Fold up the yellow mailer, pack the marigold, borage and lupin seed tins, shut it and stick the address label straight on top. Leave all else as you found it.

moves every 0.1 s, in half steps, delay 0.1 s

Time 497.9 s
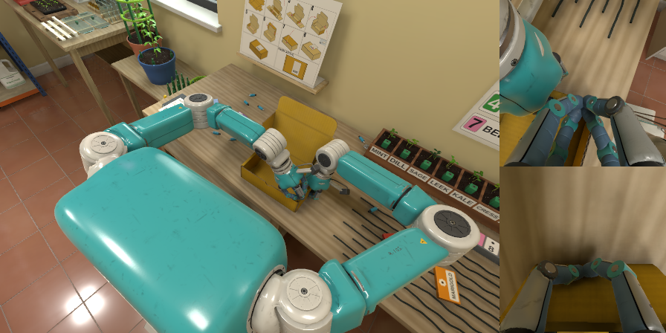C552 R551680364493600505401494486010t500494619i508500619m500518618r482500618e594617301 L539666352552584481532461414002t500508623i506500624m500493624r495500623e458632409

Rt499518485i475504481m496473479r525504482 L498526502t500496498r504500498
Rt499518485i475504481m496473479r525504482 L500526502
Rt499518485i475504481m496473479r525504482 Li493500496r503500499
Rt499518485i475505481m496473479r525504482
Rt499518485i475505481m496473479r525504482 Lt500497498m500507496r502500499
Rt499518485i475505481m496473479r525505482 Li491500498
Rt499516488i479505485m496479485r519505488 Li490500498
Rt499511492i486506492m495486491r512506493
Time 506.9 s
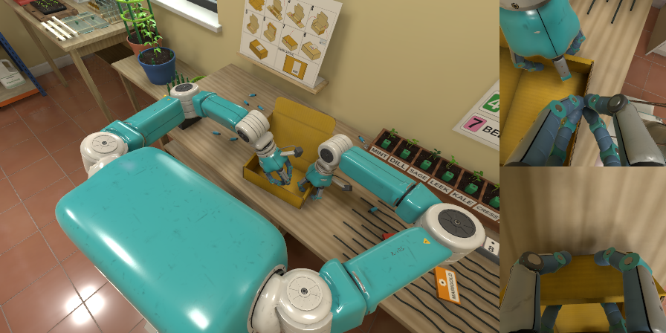C552 R552672364493600506401494486039t500473623i526500623m500526623r469500623e594612299 L524657363551584482533461414007t500511623i506500624m500490624r491500623e443628420

R511434474498500498500r503500500 L481494515t500503500m500497499r503500500
R520446453496500496500r503500500 Li497500499m500498499r504500500
R527456433494500494500r502500500e513466443 L498498498t500501499i496500498m500500498r503500499
R532464417494500494500e513468427 Lt500487492i479500485m500519487r518500487
R527472427494500494500 Lt500476483i466500469m500533472r530500471
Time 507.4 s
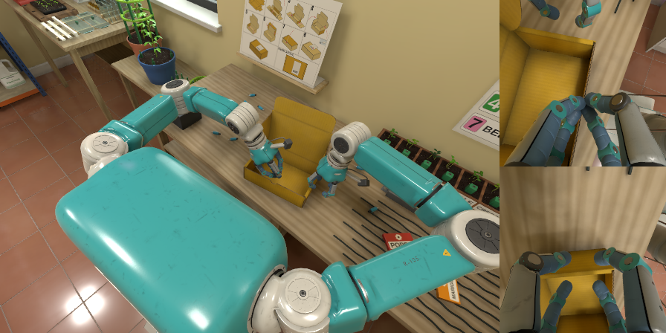C552 R556658355496600503401496486039t500473623i526500623m500526623r473500623e596604291 L520656366551584481533461414011t500513623i505500624m500488623r493500624e440628421

R520482449496500496500 Lt500474479i462500459m500536464r534500462
R511490473496500496500 Lt500482487i469500471m500528476r528500474
R503496488 Lt500489492i476500480m500520485r520500483
Lt500496497i485500489m500511493r511500491
Lt500502501i495500496m500502499r501500498
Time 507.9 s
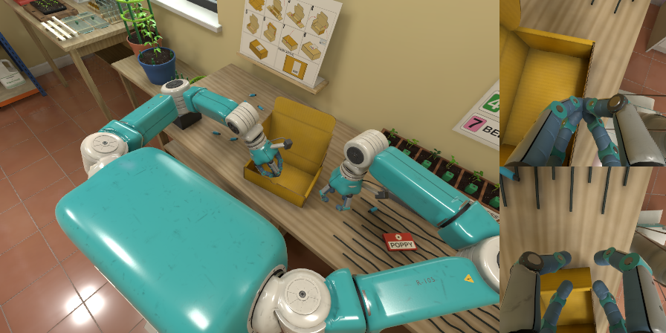C552 R561654343500600500401500486039t500473623i526500623m500526623r474500623e598601280 L520656366551584481533461414000t500507619i503500623m500493620r495500621e440628421

Lt500503501i497500498m500499500r499500499
Li497500498
hold
R496496498
Lt500493496i486500491m500512493r512500493
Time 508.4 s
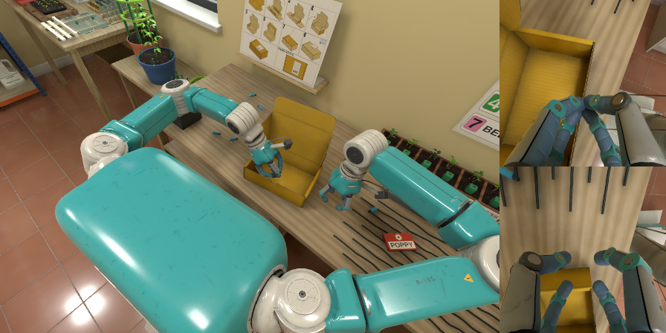C552 R561654343500600500401500486039t500473623i526500623m500526623r474500623e598601280 L520656366551584482533461414007t500511621i504500623m500490621r492500621e440628421

Lt500482488i473500476m500526479r526500480
Lt500476480i465500461m500533466r533500466
Lt500483487i471500472m500526477r526500477
Lt500491493i479500482m500517487r518500486
Lt500497498i487500491m500509494r509500494
Lt500504501i497500498m500499500r499500500
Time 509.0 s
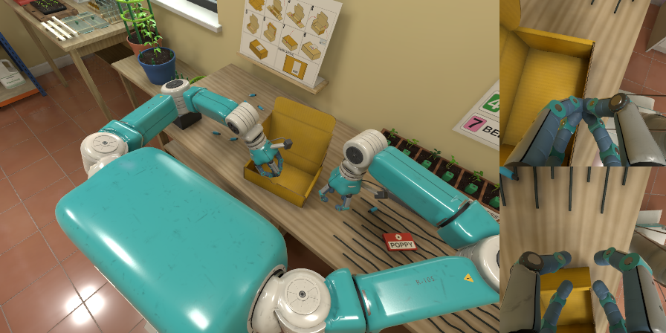C552 R561654342500600500401500486039t500473623i526500623m500526623r474500623e598601280 L520656366551584481533461414001t500507618i503500621m500493619r495500619e440628421

Lt500504502i499500499m500498501r498500501
Lt500503501r498500501
Li498500499
Lt500490494i483500488m500515490r515500490
Lt500479486i471500472m500528475r529500475
Lt500476481i466500462m500532467r533500466
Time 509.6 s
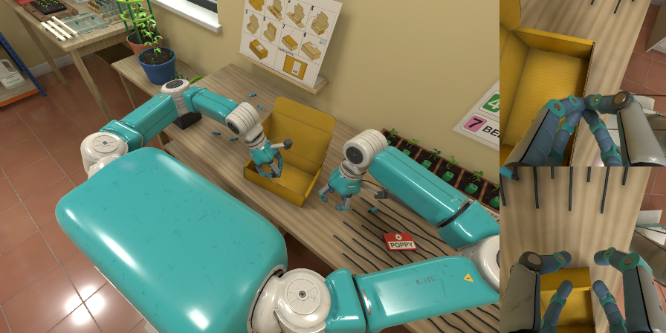C552 R561654342500600500401500486039t500473623i526500623m500526623r474500623e598601280 L520656366551584481533461414006t500510619i503500621m500491620r493500620e440628421

Lt500482486i470500469m500527474r528500473
Lt500488491i476500479m500520483r521500482
Lt500495496i484500488m500513491r513500491
Lt500501499i493500495m500505497r504500497
Lt500506502i501500501m500497502r496500502
hold
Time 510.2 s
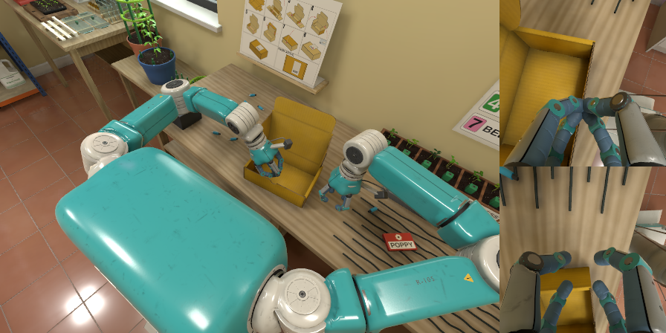C552 R561654342500600500401500486039t500473623i526500623m500526623r474500623e598601280 L520656366551584482533461414004t500509618i503500621m500492619r494500619e440628421

hold
Lt500495498i492500495m500507496r507500496
Lt500483491i477500481m500522483r523500483
Lt500474482i468500464m500532468r533500468
Lt500479485i470500468m500528473r529500472
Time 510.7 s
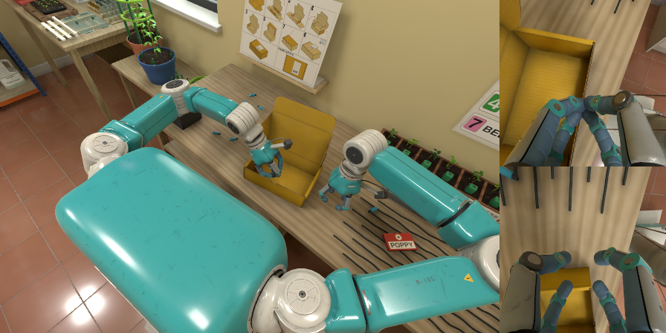C552 R561654342500600500401500486039t500473623i526500623m500526623r474500623e598601280 L520656366551584481533461414004t500509618i503500621m500492619r494500619e440628421

Lt500487491i477500479m500521483r522500482
Lt500493495i485500488m500514490r514500490
Lt500499499i493500496m500506497r505500497
Lt500505502i502500502m500497502r496500502
Lm500498502
Li501500501
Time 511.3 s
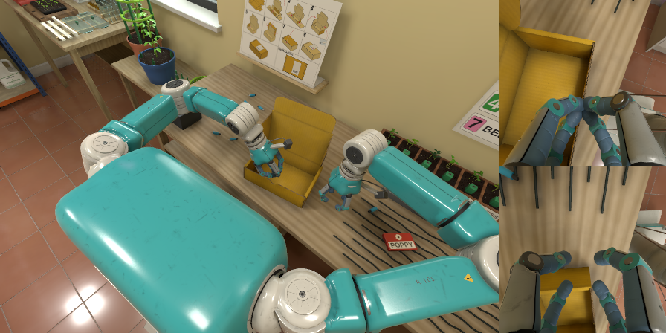C552 R561654342500600500401500486039t500473623i526500623m500526623r474500623e598601280 L520656366551584481533461414008t500511620i505500622m500490620r492500620e440628421

Lt500496498i493500496m500507497r507500497
Lt500484490i478500481m500522483r523500484
Lt500476481i468500464m500532468r533500469
Lt500480484i471500468m500528472r529500472
Lt500487490i478500479m500521482r522500482
Lt500494496i485500489m500514491r514500491
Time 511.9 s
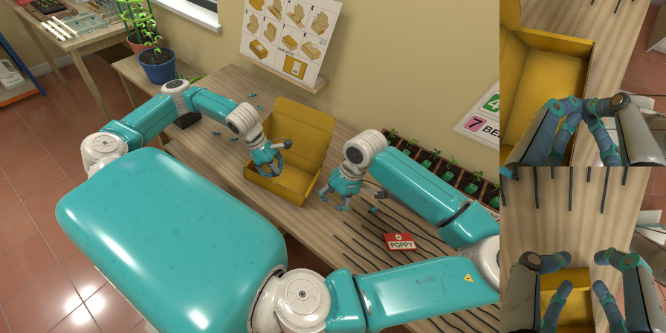C552 R561654342500600500401500486039t500473623i526500623m500526623r474500623e598601280 L520656366551584481533461414000t500507617i503500620m500493618r495500618e440628421

Lt500500499i493500496m500506497r505500497
Lt500506502i501500502m500497502r497500502
Lt500505502i501500502r497500502
Lm500499501
Lt500495499i492500496m500507497r506500497
Lt500483491i477500481m500522484r522500484
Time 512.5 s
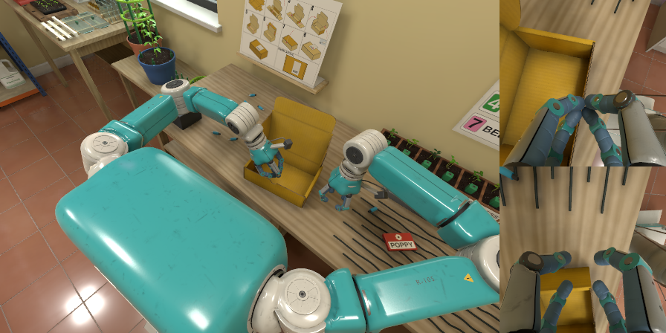C552 R561654342500600500401500486039t500473623i526500623m500526623r474500623e598601280 L520656366551584481533461414010t500512619i506500623m500490620r492500620e440628421

Lt500474482i468500464m500532468r532500468
Lt500479485i471500468m500529472r529500472
Lt500487491i477500479m500521482r522500482
Lt500493495i484500488m500514490r514500490
Lt500499499i493500496m500506497r505500497
Lt500505502i501500502m500497502r496500502
Lm500498502r497500502
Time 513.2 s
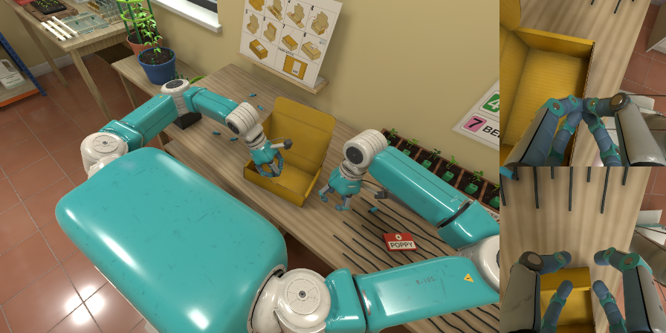C552 R561654342500600500401500486039t500473623i526500623m500526623r474500623e598601280 L520656366551584481533461414002t500508618i504500621m500492618r495500619e440628421

hold
Lt500497499i494500496m500506497r505500498
Lt500485491i478500482m500521484r522500485
Lt500476482i468500465m500531469r532500469
Li470500467m500529471r530500470
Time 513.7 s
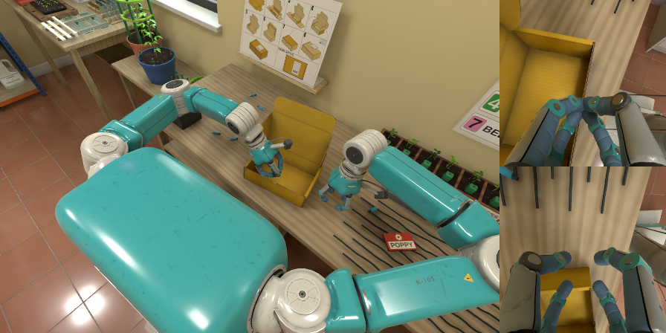C552 R561654342500600500401500486039t500473623i526500623m500526623r474500623e598601280 L520656366551584481533461414001t500507618i503500621m500493618r495500619e440628421

Lt500486490i476500478m500522481r523500481
Lt500492495i483500488m500515490r515500490
Lt500498499i491500496m500507497r506500497
Lt500505502i501500502m500498502r497500502
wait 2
Lt500493497i489500493m500510494r509500494
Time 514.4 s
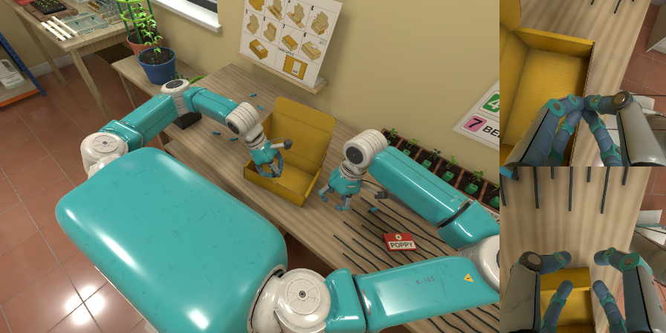C552 R561654342500600500401500486039t500473623i526500623m500526623r474500623e598601280 L520656366551584481533461414008t500511620i506500623m500490620r492500621e440628421

Lt500482489i475500477m500524480r524500480
Lt500475481i468500463m500532467r532500467
Lt500484488i474500475m500524479r525500479
Lt500491494i482500486m500517488r516500489
Lt500497498i490500494m500508495r508500496
Lt500503502i499500501m500500501r499500502
Lt500504502i501500502m500498502r497500503
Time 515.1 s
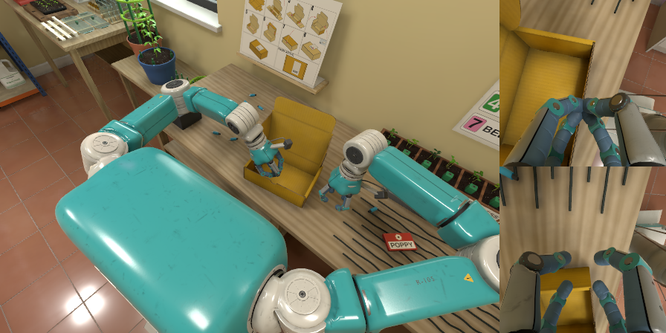C552 R561654342500600500401500486039t500473623i526500623m500526623r474500623e598601280 L520656366551584481533461414002t500507618i504500621m500492618r495500619e440628421

Li500500501r498500502
Lt500500499i497500498m500502499r501500499
Lt500488493i481500485m500518487r518500487
Lt500478484i469500468m500530472r531500471
Lt500477482i468500464m500531468r532500467
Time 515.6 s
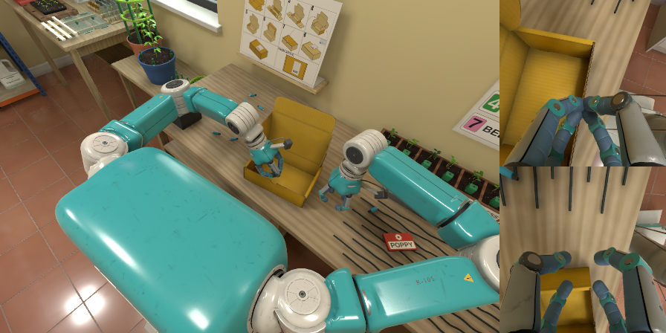C552 R561654342500600500401500486039t500473623i526500623m500526623r474500623e598601280 L520656366551584481533461414001t500507618i503500621m500493618r495500619e440628421

Lt500484489i475500476m500524479r525500479
Lt500491494i482500486m500517488r517500488
Lt500497498i490500494m500509495r509500495
Lt500504502i499500501m500500501r500500501
Lt500505502i500500502m500498502r497500502
Lr498500501
Lt500501500i497500498m500502499r501500499
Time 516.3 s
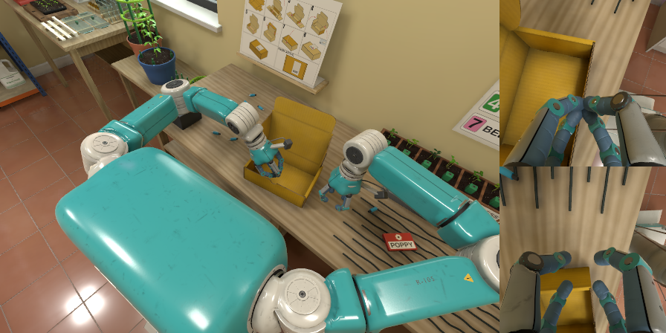C552 R561654342500600500401500486039t500473623i526500623m500526623r474500623e598601280 L520656366551584481533461414007t500511620i505500623m500490620r493500621e440628421

Lt500487493i481500485m500518487r518500487
Lt500477484i470500468m500530472r531500472
Lt500476482i469500464m500531468r532500468
Lt500484489i475500476m500524479r525500479
Lt500491494i482500486m500517488r517500487
Lt500497498i489500494m500509495r509500495
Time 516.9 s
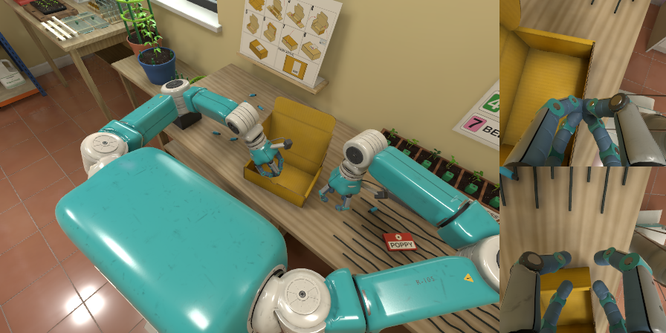C552 R561654342500600500401500486039t500473623i526500623m500526623r474500623e598601280 L520656366551584481533461414000t500507618i503500620m500493618r495500619e440628421

Lt500504501i498500501m500500501r499500501
Lt500505502i500500502m500498502r497500502
Lr498500501
Lt500501500i497500498m500502499r501500499
Lt500487493i481500485m500518487r519500487
Lt500477484i470500468m500530472r531500472
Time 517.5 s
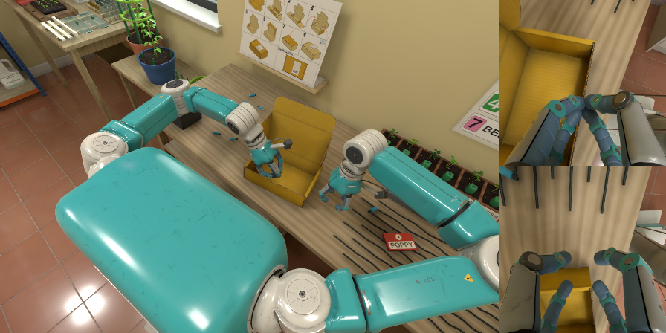C552 R561654342500600500401500486039t500473623i526500623m500526623r474500623e598601280 L520656366551584481533461414008t500511620i504500623m500491620r493500621e440628421

Lt500476482i469500464m500531468r532500468
Lt500485489i475500475m500524479r525500478
Lt500491494i482500485m500517487r517500487
Lt500498498i490500494m500509495r509500495
Lt500504502i499500501m500500501r499500501
Lt500505502i501500502m500498502r497500502
hold
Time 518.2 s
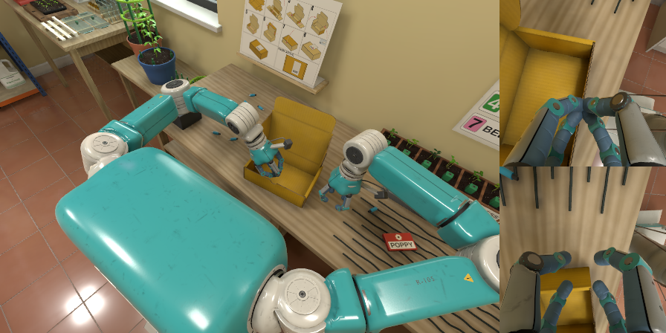C552 R561654342500600500401500486039t500473623i526500623m500526623r474500623e598601280 L520656366551584481533461414003t500509618i505500622m500492619r494500620e440628421

Lt500501500i497500498m500502499r501500499
Lt500487493i481500485m500518487r518500487
Lt500477484i469500468m500530472r531500472
Lt500476482i468500464m500531468r532500468
Lt500485489i475500476m500524479r525500479
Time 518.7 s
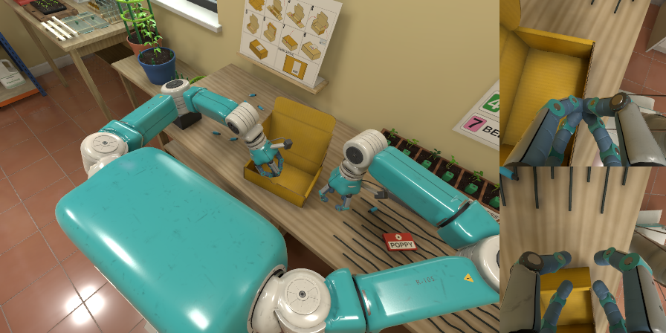C552 R561654342500600500401500486039t500473623i526500623m500526623r474500623e598601280 L520656366551584481533461414000t500506617i503500620m500493618r495500619e440628421

Lt500491494i482500485m500517487r517500487
Lt500497498i490500494m500509495r509500495
Lt500504501i499500500m500500501r500500501
Lt500505502i500500502m500498502r497500502
hold
Lt500501500i497500499m500502499r501500500
Lt500487493i481500485m500518487r519500487
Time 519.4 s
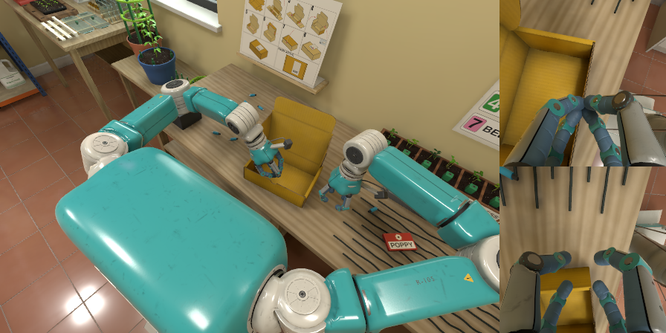C552 R561654342500600500401500486039t500473623i526500623m500526623r474500623e598601280 L520656366551584481533461414008t500512620i505500623m500490621r492500621e440628421

Lt500477484i470500468m500530472r531500472
Lt500476482i468500463m500531468r532500467
Lt500485489i474500475m500524479r525500478
Lt500492494i481500485m500517487r517500487
Lt500498499i489500494m500509495r509500495
Lt500504502i499500501m500500501r500500501
Lt500505503i500500502m500498502r498500502
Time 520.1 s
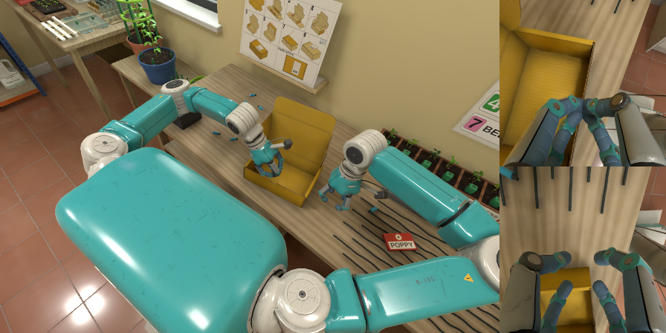C552 R561654342500600500401500486039t500473623i526500623m500526623r474500623e598601280 L520656366551584481533461414001t500507617i504500621m500492618r495500620e440628421

Lt500504501m500499501
Lt500501500i497500498m500502499r501500499
Lt500487493i481500484m500518487r518500487
Lt500477484i470500467m500530472r529500471
Lt500477483i469500466m500530470r530500469
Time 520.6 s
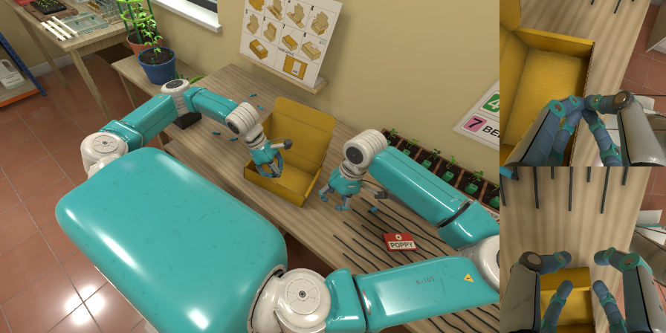C552 R561654342500600500401500486039t500473623i526500623m500526623r474500623e598601280 L520656366551584481533461414002t500508618i503500621m500492619r495500620e440628421

Lt500486490i476500478m500523481r522500480
Lt500493495i483500488m500515489r514500490
Lt500499499i491500496m500507496r506500497
Lt500505503i501500502m500498502r497500503
Lt500505502r497500503
Lt500503501r498500501
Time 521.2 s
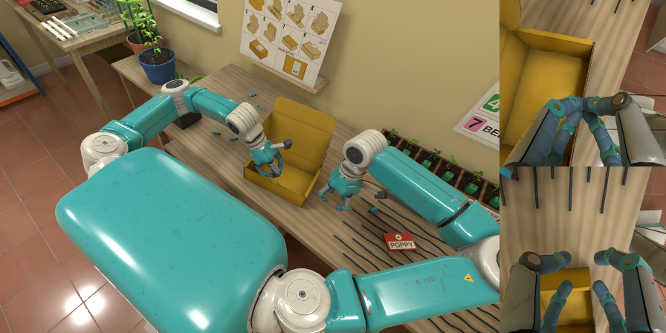C552 R561654342500600500401500486039t500473623i526500623m500526623r474500623e598601280 L520656366551584481533461414006t500510619i505500623m500491620r493500621e440628421

Lt500500499i497500499m500502499r502500499
Lt500487493i481500485m500518487r519500486
Lt500477484i469500468m500530472r531500471
Lt500477483i468500463m500531468r532500467
Lt500485489i474500475m500524479r525500478
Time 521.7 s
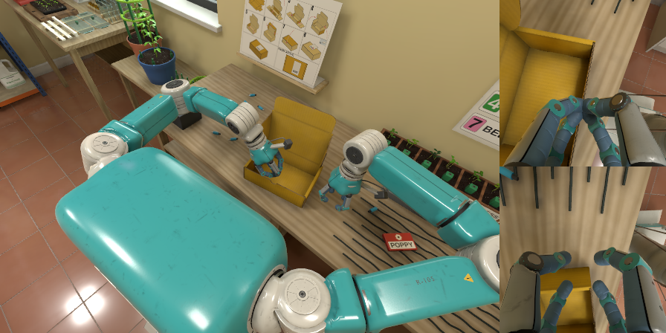C552 R561654342500600500401500486039t500473623i526500623m500526623r474500623e598601280 L520656366551584481533461414000t500506617i503500621m500493618r495500619e440628421

Lt500492494i481500485m500517487r518500487
Lt500498499i489500494m500509495r509500495
Lt500504502i499500501m500500501r500500501
Lt500505503i500500502m500498502r498500502
Lt500504501m500499501
Lt500501500i497500498m500502499r501500499
Lt500488493i481500484m500518487r519500486
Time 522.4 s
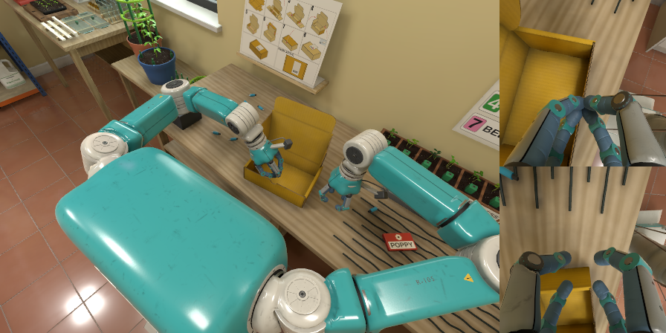C552 R561654342500600500401500486039t500473623i526500623m500526623r474500623e598601280 L520656366551584481533461414008t500511620i505500624m500490620r492500622e440628421

Lt500477484i469500467m500530472r530500471
Lt500477482i468500463m500531468r532500467
Lt500485490i474500476m500524479r524500479
Lt500492494i481500485m500517487r517500487
Lt500498499i489500494m500509495r508500495
Lt500504502i499500501m500500501r499500501
Lt500505503i501500502m500498502r497500502
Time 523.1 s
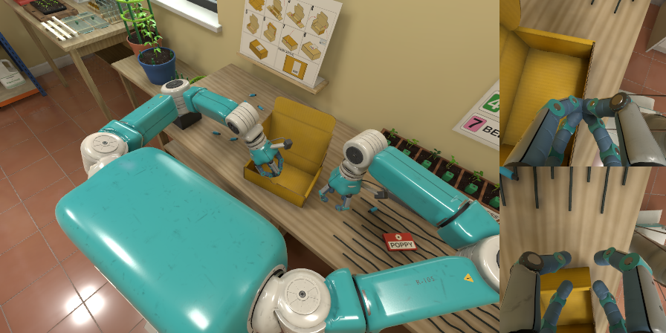C552 R561654342500600500401500486039t500473623i526500623m500526623r474500623e598601280 L520656366551584481533461414001t500507617i503500621m500492618r494500620e440628421

Lt500504501m500499501
L504498496500498498500t500500499i495500497m500503498r502500498
L520498491500496498500t500487492i479500483m500519486r519500486
L541498484502494500500t500477484i469500466m500531471r531500470
L565500475502490500500t500478484i469500465m500530470r531500469
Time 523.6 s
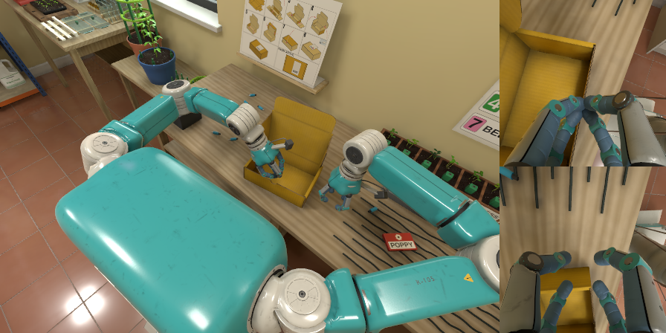C552 R561654343500600500401500486039t500473623i526500623m500526623r474500623e598601280 L524656365552584483534461414002t500508617i503500621m500492618r494500619e444628419

L578504468500488500500t500486490i475500477m500523480r524500480
L576510468500490500500t500492495i482500487m500516488r516500489
L565518471500492500500t500499499i490500495m500508495r508500496
L545528476t500505502i500500501m500499501r498500502
L525532485t500505502i500500501m500498501r497500502
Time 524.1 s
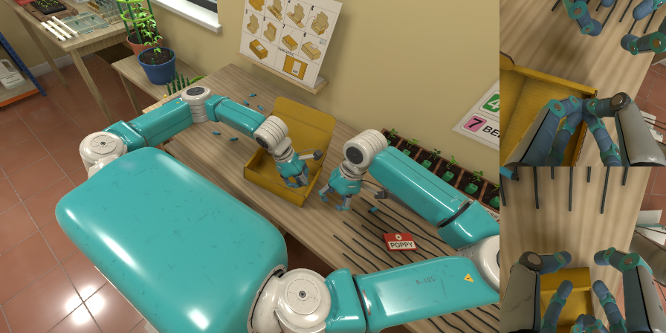C552 R561654342500600500401500486039t500473623i526500623m500526623r474500623e598601280 L541659359552584487541462417001t500507617i503500621m500492618r494500619e459627410

L508528492m500499501
L500522498t500499500i495500498m500504499r503500499
L496518500t500487493i480500484m500519487r520500486
L496518500t500477484i469500467m500531471r532500470
L496522500t500478483i468500464m500530469r531500469
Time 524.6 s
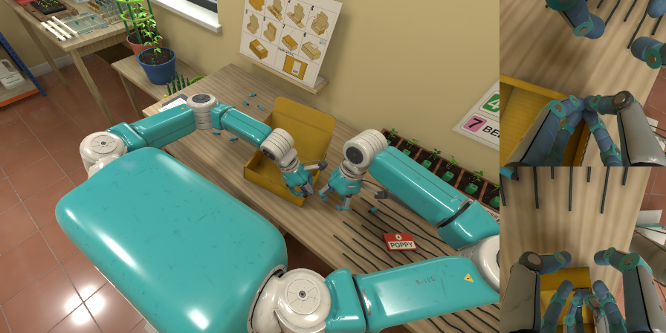C552 R561654342500600500401500486039t500473623i526500623m500526623r474500623e598601280 L545666357553584487541461418004t500509618i504500623m500492619r494500620e461631407

L494528500t500486490i474500476m500523479r524500479
L492532500t500492495i481500487m500516488r516500489
L492534500t500499499i490500495m500508495r507500496
Lt500505502i498500501m500499501r498500502
Lt500505502i499500502m500498502r496500503
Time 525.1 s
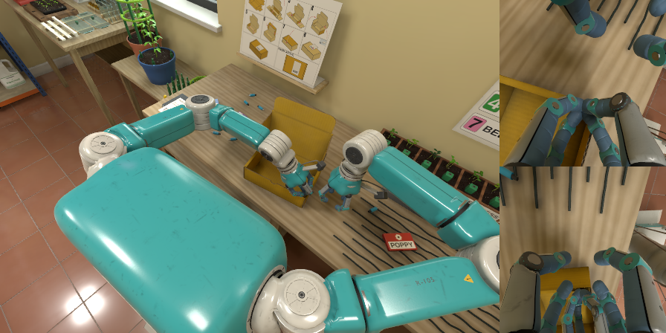C552 R561654342500600500401500486039t500473623i526500623m500526623r474500623e598601280 L545667357555582487540460417002t500508618i505500621m500492618r495500619e460632408

L496534502
hold
Lt500493496i486500493m500512492r508500495
Lt500481488i473500478m500526478r521500482
Lt500475481i465500464m500533466r529500469
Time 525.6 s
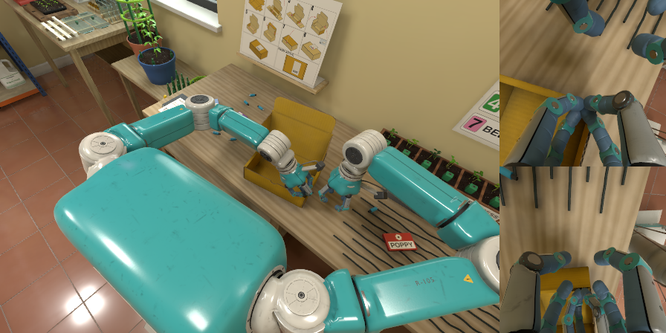C552 R561654342500600500401500486039t500473623i526500623m500526623r474500623e598601280 L545667357556582487540460417005t500509618i506500621m500491619r496500619e460633408

Lt500483488i470500474m500526476r523500478
Lt500490493i478500485m500518486r516500488
Lt500496497i486500493m500510493r508500496
Lt500502501i495500500m500502500r499500502
Lt500505502i499500503m500497502r495500504
hold
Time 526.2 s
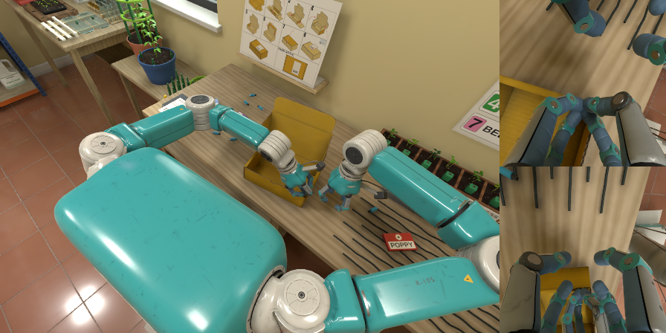C552 R561654342500600500401500486039t500473623i526500623m500526623r474500623e598601280 L545667357555582487540460417006t500510619i506500621m500491620r496500619e460633408

Lr495500503
Lt500496498i491500497m500507496r502500499
Lt500484490i477500482m500522483r517500486
Lt500475482i467500466m500532468r527500471
Lt500480485i468500469m500528472r525500474
Lt500487491i475500481m500521483r518500485
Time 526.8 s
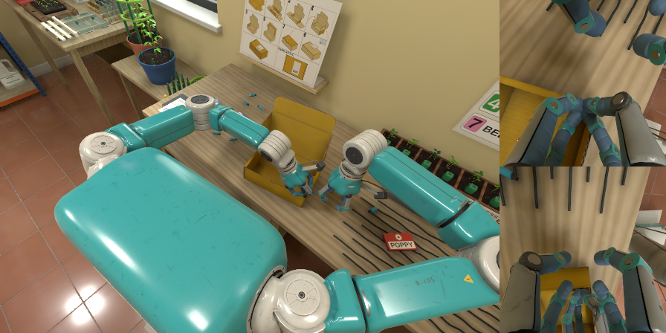C552 R561654342500600500401500486039t500473623i526500623m500526623r474500623e598601280 L545667357556582487540460417000t500507617i505500619m500493617r497500617e460633408

Lt500493495i483500490m500513491r510500493
Lt500499500i491500498m500505498r503500500
Lt500505502i500500503m500496503r495500505
Lt500505502r495500504
Lm500498501
Lt500497498i491500497m500507496r501500499
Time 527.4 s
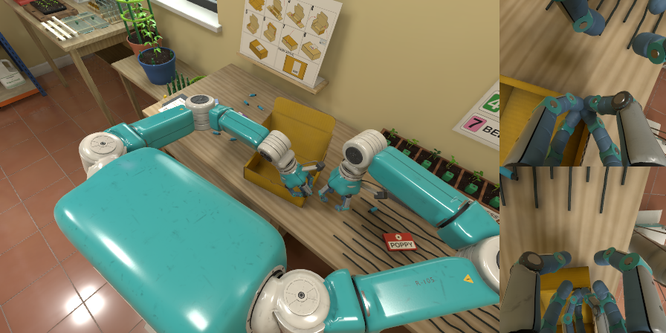C552 R561653342500600500401500486039t500473623i526500623m500526623r474500623e598601280 L545667356555582487540460417009t500511619i507500621m500489620r496500619e460633408

Lt500484490i477500483m500522482r516500487
Lt500475481i467500467m500532468r526500472
Lt500479485i469500470m500528473r524500476
Lt500487491i476500481m500520483r517500486
Lt500493496i483500491m500513492r510500495
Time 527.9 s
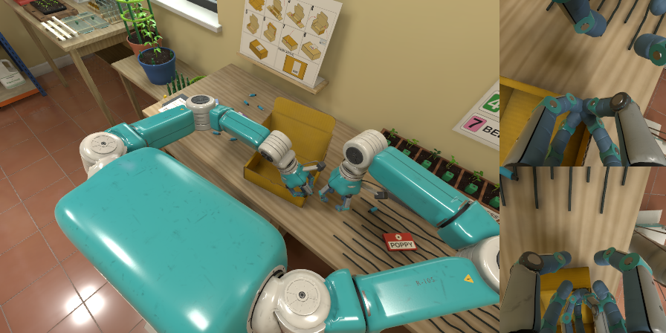C552 R561654342500600500401500486039t500473623i526500623m500526623r474500623e598601280 L545667357555582487540460417001t500507618i506500619m500493617r497500616e460633408

Lt500499499i491500498m500505498r502500501
Lt500505503i500500504m500496504r493500506
hold
Lt500503501m500499501r494500504
Lt500496497i492500497m500507495r501500499
Lt500484489i477500483m500522482r515500487
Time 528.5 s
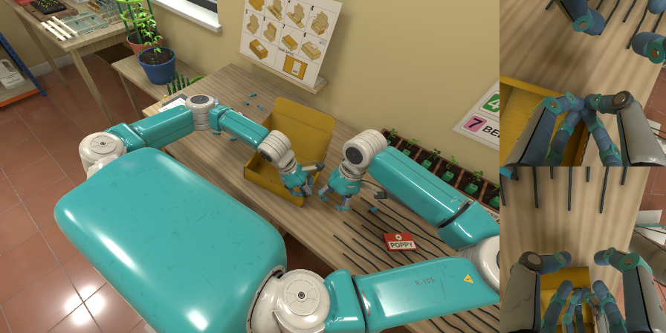C552 R561653342500600500401500486039t500473623i526500623m500526623r474500623e598601280 L544667356555582487540460417010t500512620i507500621m500489621r496500619e460633408

Lt500476481i467500467m500532468r526500472
Lt500480485i469500471m500528473r523500476
Lt500487491i476500482m500520484r516500487
Lt500494496i483500491m500513492r509500495
Lt500500499i492500498m500505499r501500501
Lt500506503i500500504m500497504r493500506
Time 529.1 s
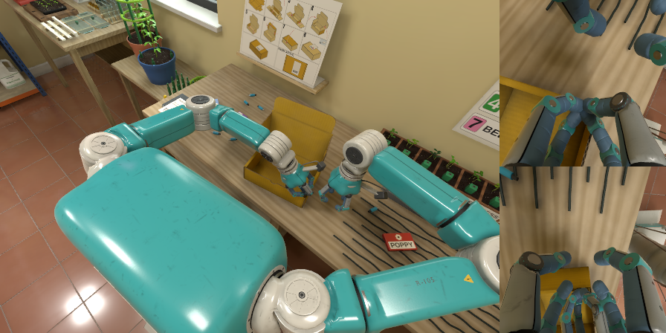C552 R561654342500600500401500486039t500473623i526500623m500526623r474500623e598601280 L545667357555582487540460417002t500508618i506500619m500492618r497500617e460633408

Lt500505502i500500503r493500505
L496528504m500499501
L498522504t500497499i495500499m500504497r498500501
L500508502t500495499i493500498m500506496r499500501
L500492502t500493499i492500498m500507496r501500500
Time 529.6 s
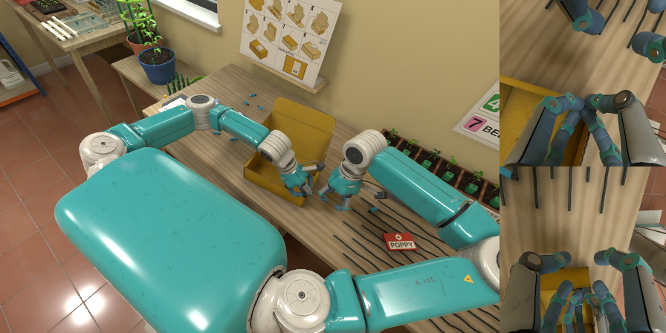C552 R561654342500600500401500486039t500473623i526500623m500526623r474500623e598601280 L545667357554583487541461417007t500511619i506500621m500490620r495500619e460632408

L498476502t500494498i491500496m500508495r502500498
L492462504t500500501i499500501m500500501r496500503
L475462513
L453470528
L436476539t500495497i492500494m500508495r506500496
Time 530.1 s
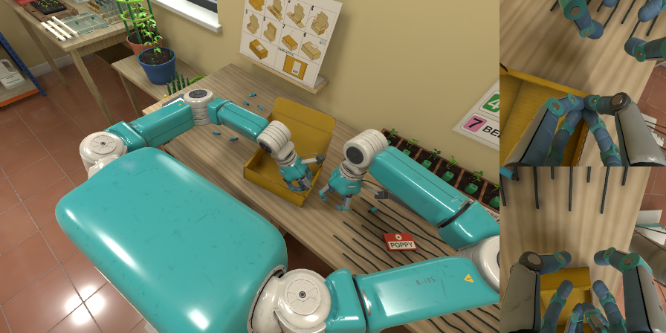C552 R561654342500600500401500486039t500473623i526500623m500526623r474500623e598601280 L541660359553584487542461418007t500510621i506500623m500490621r492500621e459628409

L430480543t500489494i485500489m500515490r515500490
L438484537i484500488m500515489r516500489
L453488526t500497498i494500496m500505497r506500497
L471492515t500502501i501500501m500498502r499500502
Lt500502501
